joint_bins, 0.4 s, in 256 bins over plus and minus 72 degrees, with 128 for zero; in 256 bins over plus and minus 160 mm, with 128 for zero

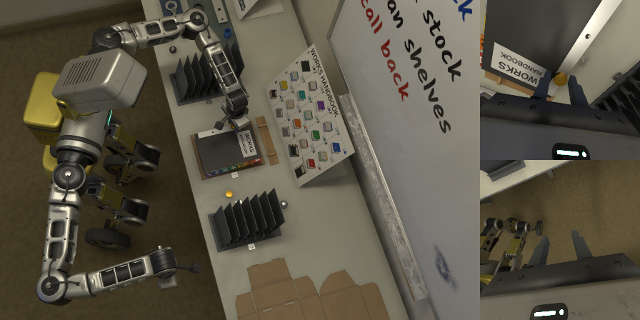R joints 84 86 -75 111 -87 99 6, 355 -414 247, 0 0 -100, 34 -94 0, 44. L joints 77 38 -96 89 79 -76 -84, 473 175 71, 1 0 -100, -67 74 0, 34. Torso joints 397. Base. Camera 501 -643 1916, 1 35 -94, 99 15 6

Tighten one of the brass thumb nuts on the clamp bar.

128 128 128 128 128 128 128 103 125 128 133 128 126 125 212 79 128 128 128 128
